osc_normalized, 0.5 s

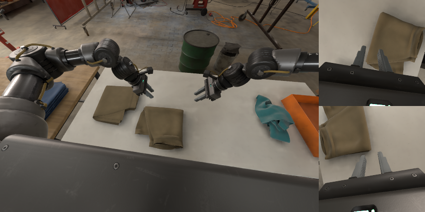R 507 -149 181, 6 51 -86, 100 1 8, 32. L 494 108 181, 12 -49 -86, -99 -11 -7, 32. Base. Head 8 58. Camera 121 9 657, 52 7 -85, 14 -99 0

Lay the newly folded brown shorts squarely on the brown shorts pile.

[-0.071, 0.296, -0.061, -0.278, 0.130, 0.034, 0.06, -0.042, 0.016, -0.055, -0.031, 0.141, -0.091, 0.06, 0.000, 0.000, 0.000, 0.000, 0.000]
